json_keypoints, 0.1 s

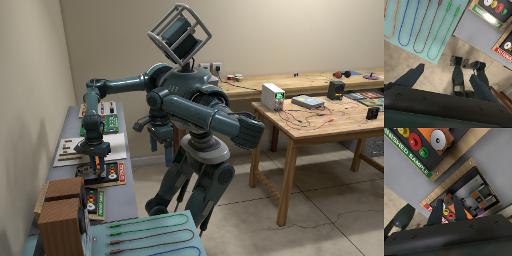R 448 8 75, -1 0 -100, 72 -69 0, 25. L 283 289 232, 0 0 -100, 0 -100 0, 110. Base. Camera 647 1144 755, -45 -79 -41, -87 49 0
{"right": {"points": [449.0, 8.8, 195.2, 432.0, 23.8, 75.3, 464.5, -7.2, 75.2]}, "left": {"points": [284.0, 289.0, 352.2, 283.4, 223.8, 232.3, 283.4, 353.8, 232.1]}, "base": [0.0, 0.0, 0.000]}

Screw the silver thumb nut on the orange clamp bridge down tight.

{"right": {"points": [449.1, 8.7, 195.2, 435.7, 20.3, 75.3, 461.0, -3.9, 75.2]}, "left": {"points": [284.3, 288.7, 352.5, 283.7, 223.5, 232.6, 283.6, 353.5, 232.4]}, "base": [-0.1, 0.1, 0.000]}
